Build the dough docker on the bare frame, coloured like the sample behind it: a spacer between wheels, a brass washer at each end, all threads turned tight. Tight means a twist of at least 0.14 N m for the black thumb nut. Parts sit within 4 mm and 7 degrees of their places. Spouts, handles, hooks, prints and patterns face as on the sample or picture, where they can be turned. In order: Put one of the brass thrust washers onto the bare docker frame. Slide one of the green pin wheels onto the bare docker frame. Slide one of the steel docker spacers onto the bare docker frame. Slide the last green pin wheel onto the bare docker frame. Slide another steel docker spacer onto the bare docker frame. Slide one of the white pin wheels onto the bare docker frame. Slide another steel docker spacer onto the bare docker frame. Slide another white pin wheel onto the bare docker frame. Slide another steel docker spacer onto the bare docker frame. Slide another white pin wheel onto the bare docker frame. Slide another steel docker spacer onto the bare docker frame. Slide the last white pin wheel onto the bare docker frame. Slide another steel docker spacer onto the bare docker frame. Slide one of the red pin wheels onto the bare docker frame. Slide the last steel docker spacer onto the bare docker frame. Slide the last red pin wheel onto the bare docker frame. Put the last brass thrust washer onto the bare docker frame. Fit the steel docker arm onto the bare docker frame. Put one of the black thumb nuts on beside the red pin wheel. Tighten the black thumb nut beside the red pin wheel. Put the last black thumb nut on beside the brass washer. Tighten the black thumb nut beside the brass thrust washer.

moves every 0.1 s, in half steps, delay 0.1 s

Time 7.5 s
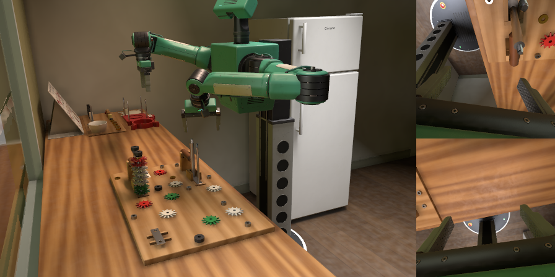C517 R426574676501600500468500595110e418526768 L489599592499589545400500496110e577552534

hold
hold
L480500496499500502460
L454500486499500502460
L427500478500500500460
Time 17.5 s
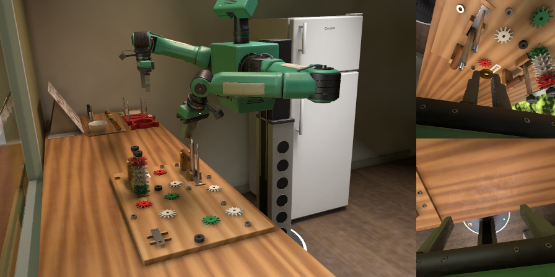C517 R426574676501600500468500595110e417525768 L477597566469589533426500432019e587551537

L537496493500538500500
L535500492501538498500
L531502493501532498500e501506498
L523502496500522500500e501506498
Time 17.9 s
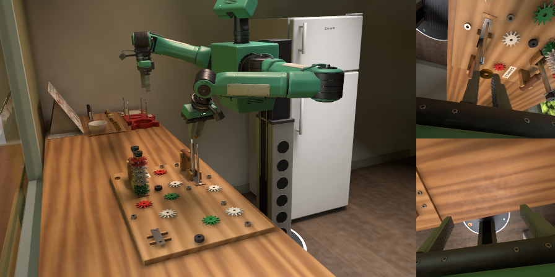C517 R426574676501600500468500595110e418526768 L485597563479589541411500454019e589551537

L513500499500512500500e501504498
Le497500497
hold
hold
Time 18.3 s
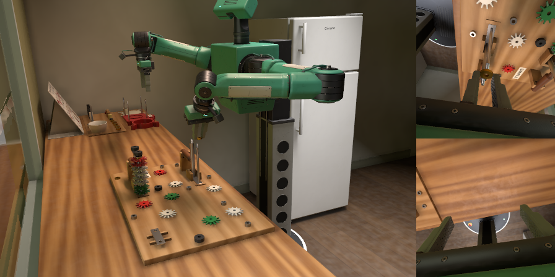C517 R426574676501600500468500595110e418526768 L487598563482589542408500461019e589552537

L495506513
L489514522
L489520523
L490520520
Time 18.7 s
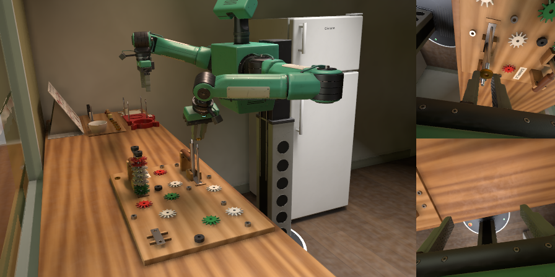C517 R426574676501600500468500595110e418526768 L485600565482589542408500461019e587552537

L495520513
L500522506
L503536503
L502556501
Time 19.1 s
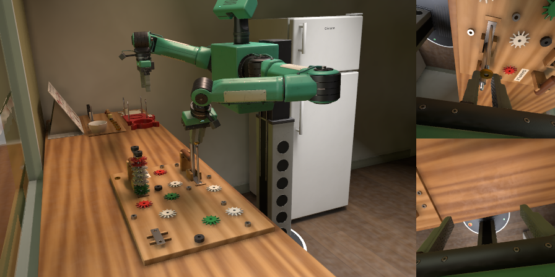C517 R426574676501600500468500595110e418526768 L484605567482589542408500461019e586552536

L502572501
L501578503
L501580503
L501580503
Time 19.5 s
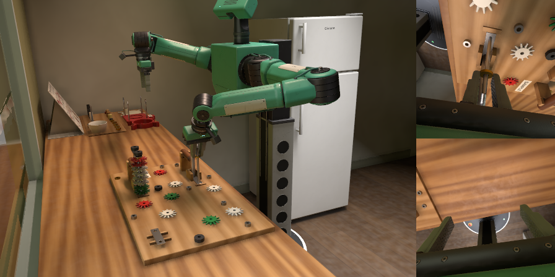C517 R426574676501600500468500595110e418526768 L484620567483589542408500461019e584553536

L503580503
L501574503
L501556503
L501536503497500501516
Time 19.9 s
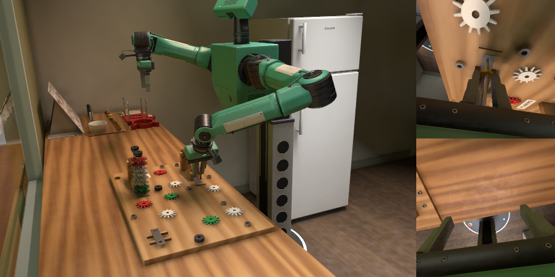C517 R426574676501600500468500595110e418526768 L484637567483589542408500461019e580555534

L503516503
L501504503
hold
hold
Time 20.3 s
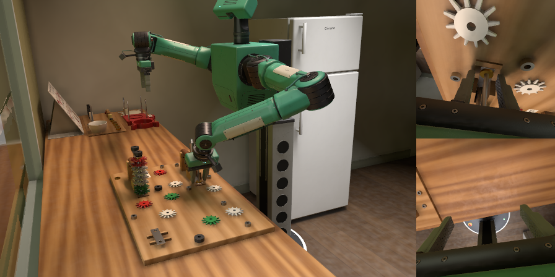C517 R426574676501600500468500595110e418526768 L484640567482589541408500461035e579555534

hold
L508488486500500500535
L509480467500498500500
L494474444500494500500
L473476431500490500500
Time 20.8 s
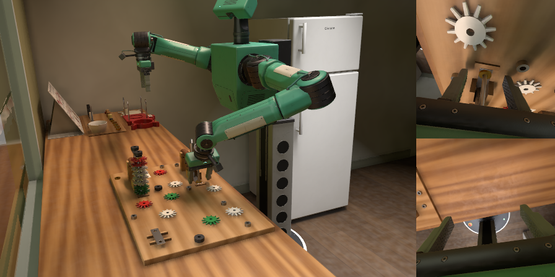C517 R426574676501600500468500595110e418526768 L485638562482589541408500460070e581554535

L449480428500488500500
L432486432500484500500
L425490438500484500500
L429490444498484499500
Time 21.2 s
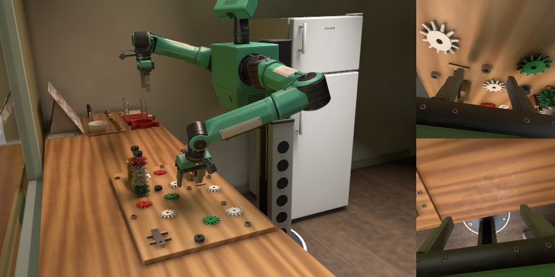C517 R426574676501600500468500595110e418526768 L473635547478589540412500452070e572557533

L445490455498488499500
L461492468499490502500
L481496484499494502500
hold
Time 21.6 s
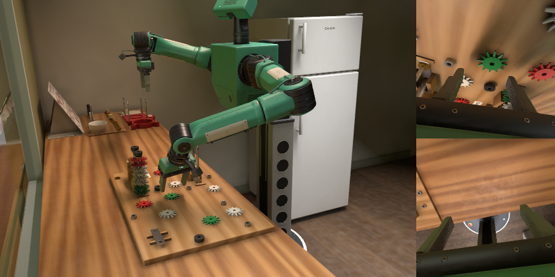C517 R426574676501600500468500595110e418526768 L463633538475589538417500445070e565559532

hold
hold
L500508504
L499520504
